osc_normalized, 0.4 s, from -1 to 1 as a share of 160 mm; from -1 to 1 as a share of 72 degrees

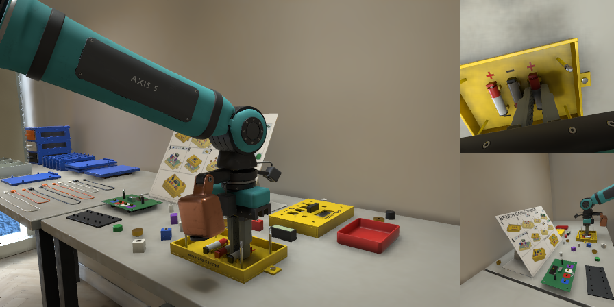R 543 -23 20, 0 0 -100, 18 -98 0, 13. Camera 160 -493 281, 61 78 -13, 79 -62 -3

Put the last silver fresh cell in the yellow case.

[0.000, -0.001, -0.007, 0.000, 0.000, 0.000, 0.49]
